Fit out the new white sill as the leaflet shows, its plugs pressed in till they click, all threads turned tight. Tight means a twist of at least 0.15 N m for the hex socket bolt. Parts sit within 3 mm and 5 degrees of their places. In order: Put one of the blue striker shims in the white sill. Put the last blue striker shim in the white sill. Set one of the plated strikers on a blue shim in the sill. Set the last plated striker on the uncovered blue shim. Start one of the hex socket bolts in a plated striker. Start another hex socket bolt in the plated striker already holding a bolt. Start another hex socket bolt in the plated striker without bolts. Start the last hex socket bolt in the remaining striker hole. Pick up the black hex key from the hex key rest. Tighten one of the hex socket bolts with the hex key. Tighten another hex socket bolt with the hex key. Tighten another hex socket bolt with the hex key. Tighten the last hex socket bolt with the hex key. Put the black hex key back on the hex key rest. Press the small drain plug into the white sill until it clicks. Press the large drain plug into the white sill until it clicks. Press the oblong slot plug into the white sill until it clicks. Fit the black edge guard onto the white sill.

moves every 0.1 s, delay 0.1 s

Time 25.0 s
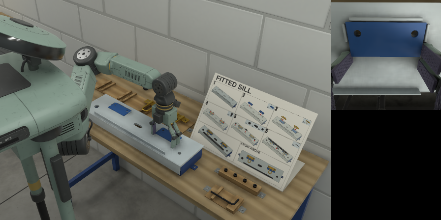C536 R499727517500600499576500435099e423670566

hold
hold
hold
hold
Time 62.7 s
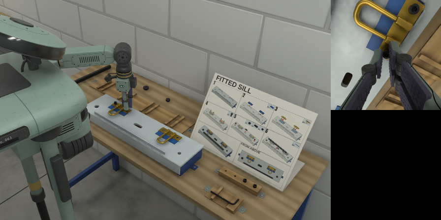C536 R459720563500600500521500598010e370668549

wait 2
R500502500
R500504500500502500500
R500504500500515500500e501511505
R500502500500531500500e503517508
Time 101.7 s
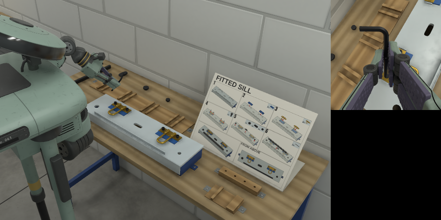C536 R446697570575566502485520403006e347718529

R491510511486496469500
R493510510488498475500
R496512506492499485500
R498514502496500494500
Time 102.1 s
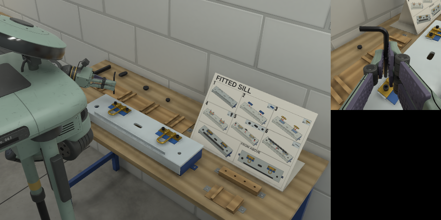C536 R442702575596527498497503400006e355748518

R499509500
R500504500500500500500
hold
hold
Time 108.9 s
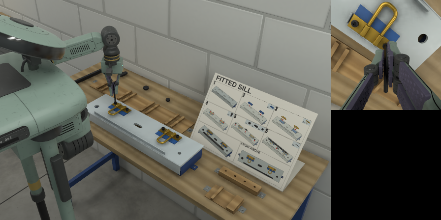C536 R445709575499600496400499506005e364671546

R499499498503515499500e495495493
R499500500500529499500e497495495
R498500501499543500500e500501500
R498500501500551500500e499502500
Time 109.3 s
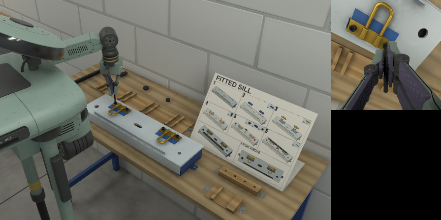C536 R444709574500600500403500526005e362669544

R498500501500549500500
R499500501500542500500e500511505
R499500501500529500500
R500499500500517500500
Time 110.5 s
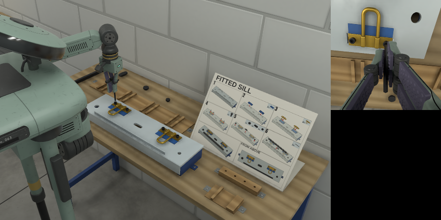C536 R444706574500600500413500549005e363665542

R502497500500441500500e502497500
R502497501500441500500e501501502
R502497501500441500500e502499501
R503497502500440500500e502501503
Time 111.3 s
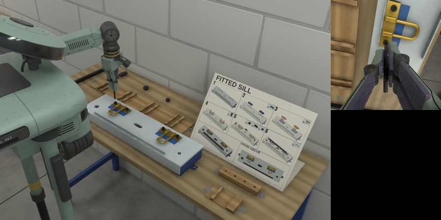C536 R446703575500600500462500408005e364662542

R500497502500441500500e501501502
R499497503500442500500e501499500
R499497502500441500500e502498500
R499497502500444500500e501498499
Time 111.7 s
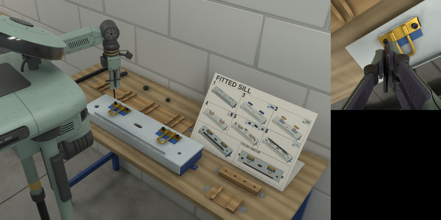C536 R446702576500600500533500406005e365662542

R499498501500457500500e500498499
R499499501500470500500e500500500
R499499500500479500500e500502501
R499499500500480500500e500502501
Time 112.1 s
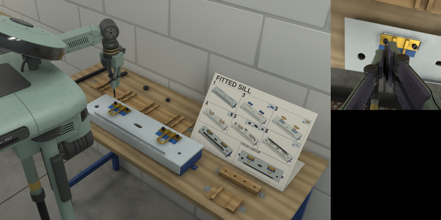C536 R445701576500600500586500450005e365662542

R499499500500481500500
R499499500500478500500e500498499
R499498500500465500500e500498499
R498497500500451500500e500501500
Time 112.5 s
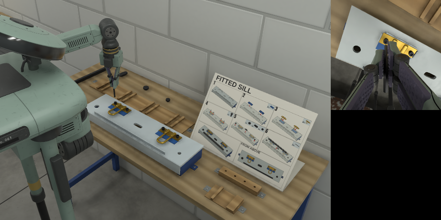C536 R445701577500600500598500481005e364662542

R498497500500444500500e499500499
R498497499499443500500e499499499
R498497499499448500500e499499499
R498498499500456500500e499502500
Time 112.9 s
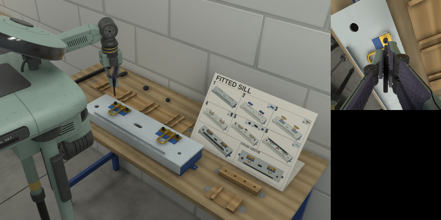C536 R444700576500600500585500552005e364662541

R499499499500470500500
R499499499500481500500
hold
R500500500500497500500
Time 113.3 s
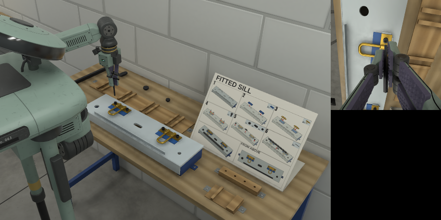C536 R444699576500600500552500586005e364661540

hold
hold
R500507500500501500500
R500515500e498510504
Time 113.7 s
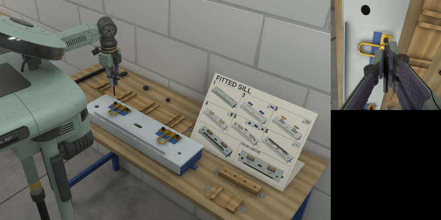C536 R444699576500600500549500587005e364660540

R500520500500501500500
R500519500
R500515499
R500511500
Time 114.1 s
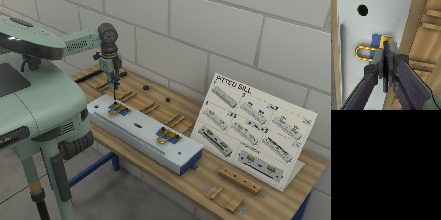C536 R444706576500600500550500586005e362664541

R500506500
hold
hold
R500494500
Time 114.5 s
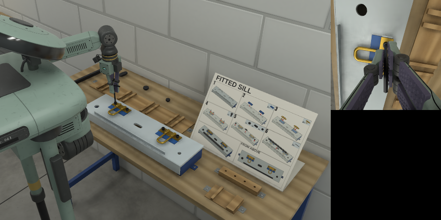C536 R444708576501600500550500586005e362665541

R500484500
R500477500
R500478500
R500488500
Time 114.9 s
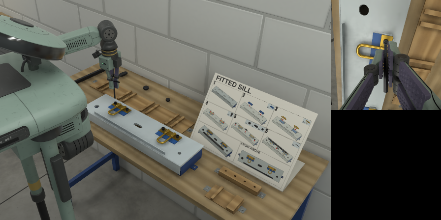C536 R444701576500600500550500586005e363663541

R500496500
hold
hold
hold
R500507500500501500500
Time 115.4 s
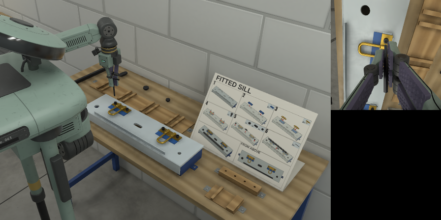C536 R444699576500600500550500586005e363661541

R501515500500502500500
R501519501
R500518501500501500500
R499515500
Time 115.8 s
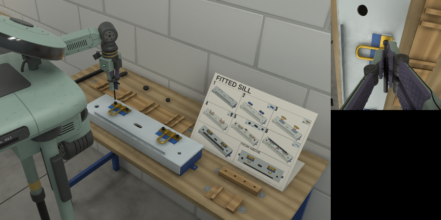C536 R444705576500600500552500585005e363663541

R500511500
R500506500
hold
hold
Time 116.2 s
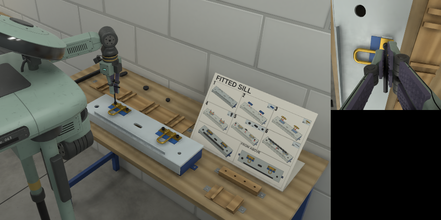C536 R444709576500600500552500585005e362665542

R501500500500515500500
R501500501500532501500e502516510
R502500501500546500500e502512508
R502500501500553500500e501507504
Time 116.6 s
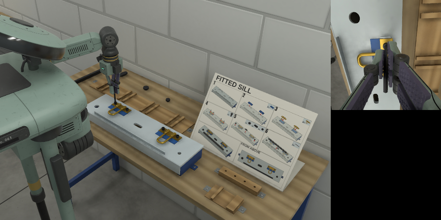C536 R444709576499600500575500566005e362668543

R502500500500556499500e501503502
R503500500500558500500e501502502
R503500500500559500500e501497500
R503500499500558500500e501502502
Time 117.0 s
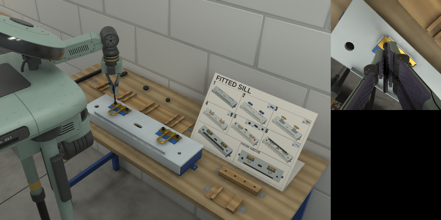C536 R445709577500600501600501491005e363670545

R502500499500558499500e500501500
R502500498499559499500e501501501
R502500498500559499500e500499499
R501500497500558500500e501503502
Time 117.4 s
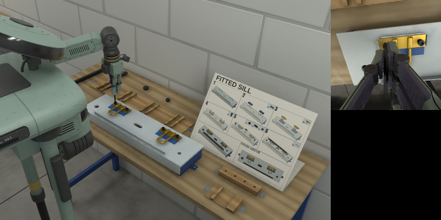C536 R446709576500600500568500427005e363670545

R501500497500559500500e500502501
R500500497499558500500e500498499
R500500497499559500500e498500499
R499500498499558500500e498498498
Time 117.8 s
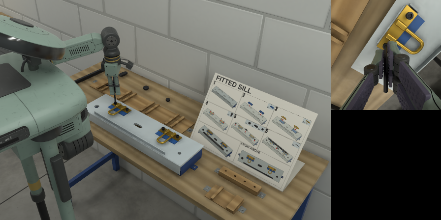C536 R446709575500600500481500402005e363670545

R499500498499558500500e499503501
R498500498500558499500e499501499
R498500498500558500500e499502500
R498500499500559500500e499500499
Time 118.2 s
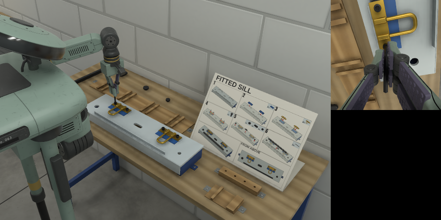C536 R445709574501600500415500448005e363670545

R498500500500559500500e499498498
R497500500500558500500e499500499
R498500501500558500500e499498498
R498500501500557500500e500503501
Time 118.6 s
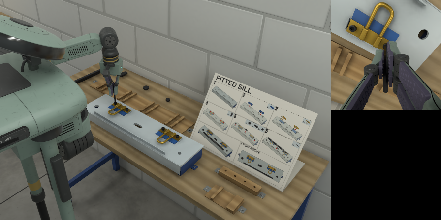C536 R444709574500600499404500527005e362670544

R498500501500553500500
R499500501500544500500
R499500501500530500500
R500499500500518500500
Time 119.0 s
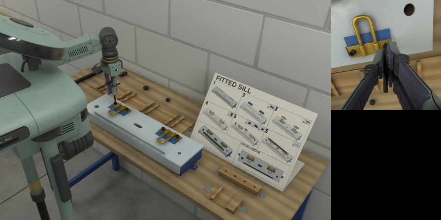C536 R444709575499600500439500579005e363674546

R500496500500508499500
R500492500500500500500
R500492499500485500500e500486495
R501495499500470500500e499481492
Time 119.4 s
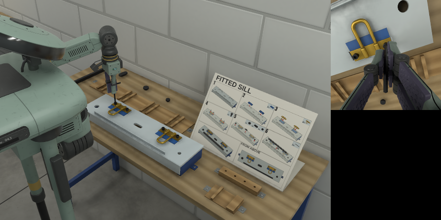C536 R444707575499600500450500587005e363676547

R501498499500455500500e498478489
R502498499500446500500
R502497499500443500500e500479489
R502497499500442500500e500484492
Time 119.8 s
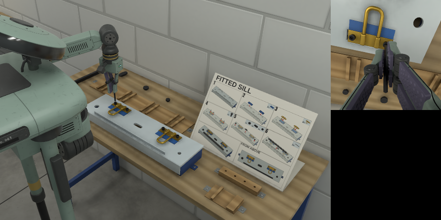C536 R444706574499600499412500547005e363667543

R502497500500442500500e500492496
R503497501500441500500e501497500
R503497501500441500500e502499501
R502497501500442500500e501500501
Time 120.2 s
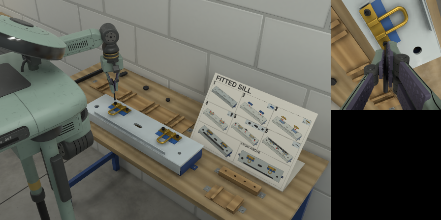C536 R445705574500600499406500465005e363662541

R501497502500442500500e501504503
R501497502500441500500e501502502
R501497502500440500500e501500501
R500497502500440500500e501499500
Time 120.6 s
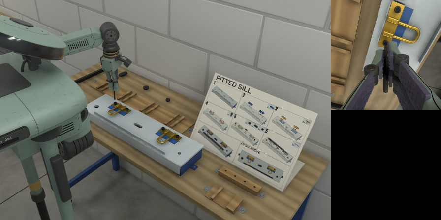C536 R446704575501600499473500404005e364663542

R500497503500442500500e501498500
R499497503500442500500e501499500
R499497502500441501500e500503502
R498497501500441500500e500499499
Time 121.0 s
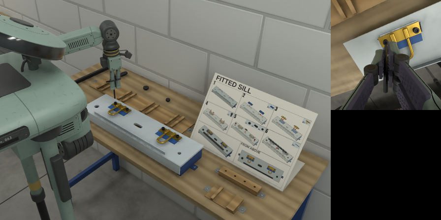C536 R446702576501600500554500416005e364662542

R498497502500441500500e500499499
R498497501500441500500e500498499
R498497500500440500500e500500500
R497497500500440501500e500500500
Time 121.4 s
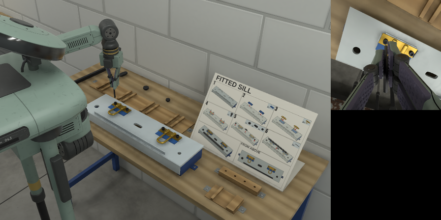C536 R445701576501600501596500473005e364662542

R497497500500441500500e500498498
R498497499500442500500e500500500
R498497499500449500500e500500500
R499498499499457500500e500500500
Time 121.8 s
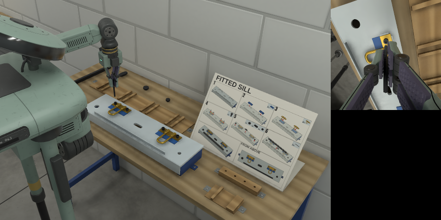C536 R444700576500600501579500562005e364662541

R499499499499469500500
R500499499500482500500
R500499499500492500500
hold
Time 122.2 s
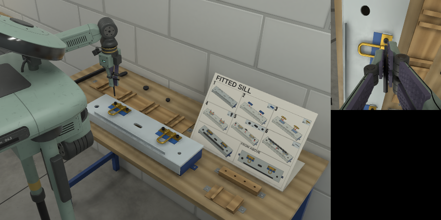C536 R444699576499600500549500587005e364660540

hold
R500508500
R500516500500501500500
R500519501e496512504
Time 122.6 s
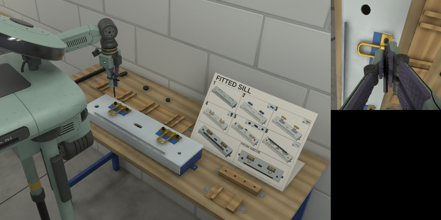C536 R444702576500600500548500587005e364660540

R500518501500501500500
R500515500
R500511500
R500506500
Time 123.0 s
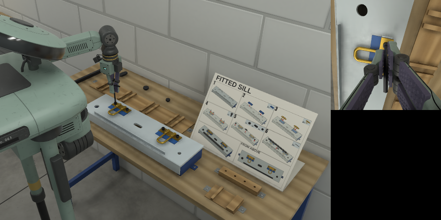C536 R444708576499600500549500587005e362665541

hold
hold
R500501500501516500500
R501500500501532501500
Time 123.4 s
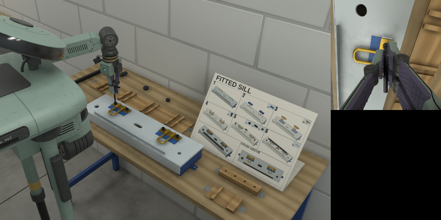C536 R444709576499600500551500586005e362665542

R502500501500546501500
R502500501500554501500e502508506
R502501501500558500500e500507503
R502501500500558499500e500501500
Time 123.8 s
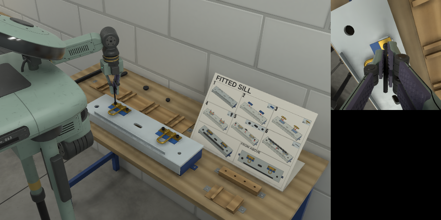C536 R444709576499600502594500534005e363670545

R502500500500558500500e500500500
R502501500500558500500e500500500
R502501499500560500500e500498499
R502501499500560500500e501502501
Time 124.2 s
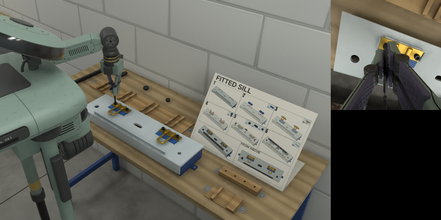C536 R445709576500600502593500464005e363670545

R502501498500559500500e501501501
R502501498500558500500e500504502
R501501498500559500500e499499499
R500501498499558500500e500500500
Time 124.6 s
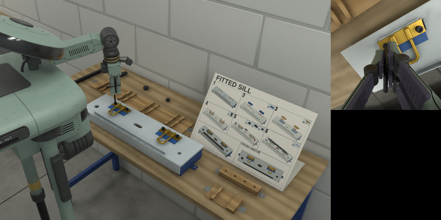C536 R446709576501600501524501403005e363670545

R500501498499559500500e499501500
R499501497500559500500e499499499
R499501497500558500500e499501500
R499501498500559500500e500498499
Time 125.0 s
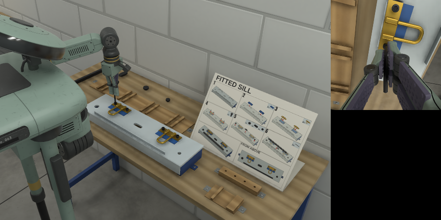C536 R446709575501600500445501417005e363670545

R498501499499560500500e500502501
R498501499499558500500e500499499
R498501499500558500500e500499499
R498501500500558500500e500500500
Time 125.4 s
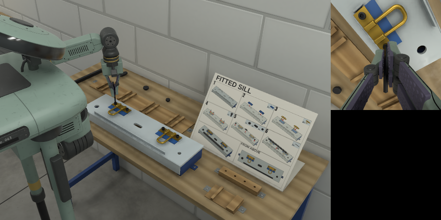C536 R445710574500600498403500477005e363670544

R498501501500559500500e500498499
R498501501499558500500e500502501
R498501501500553500500
R499501501500544500500
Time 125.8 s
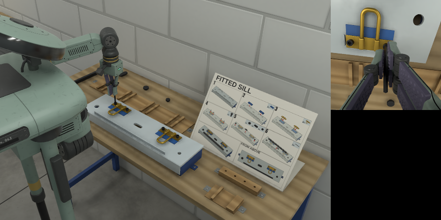C536 R444710574499600499417500555005e363670544

R499501501500530500500
R500500501500518500500
R500496500500508500500
R500492500500500500500
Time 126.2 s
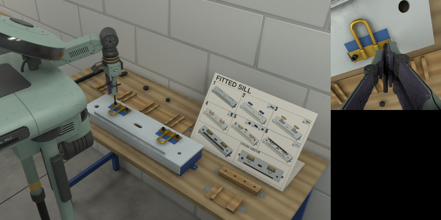C536 R444710575498600499453500588005e363675547

R500492499500485500500e499488495
R501496499500470500500e499482492
R501498499500455500500e498478489
R502497499500446500500
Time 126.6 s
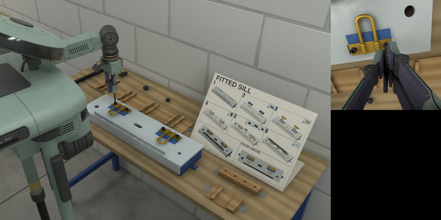C536 R444707574498600499430500572005e363671545

R502497499500442499500e499480489
R502497499500442499500e500486492
R502497500500441500500e500493496
R502497501500441500500e501501501
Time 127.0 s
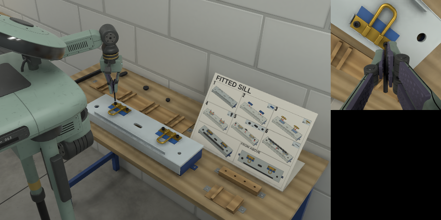C536 R445706574500600498400500497005e363663541

R502497501500442500500e502503503
R502497501500442500500e501499500
R502497502500441500500e501499500
R501497502500442500500e500499500
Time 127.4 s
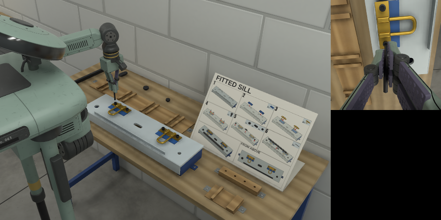C536 R446705575501600499428500430005e363663541

R501497502500441500500e500499500
R500497502500441500500e501502502
R500497502500441500500e500503502
R499497503500440500500e500499500
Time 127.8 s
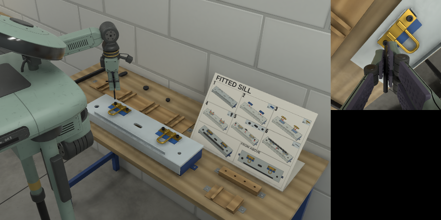C536 R446703575502600500514500401005e364663542

R499497502500440500500e501498500
R498497502500442500500e500499499
R498497502500441500500e501499500
R498497501500440500500e501502502
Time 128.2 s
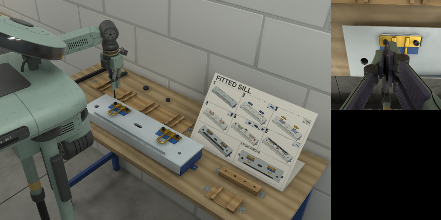C536 R445702576501600501583500445005e364662542

R498497500500441500500e501500501
R498498500500441500500e501498499
R497497500500441500500e501496498
R498497499500441500500e501498499
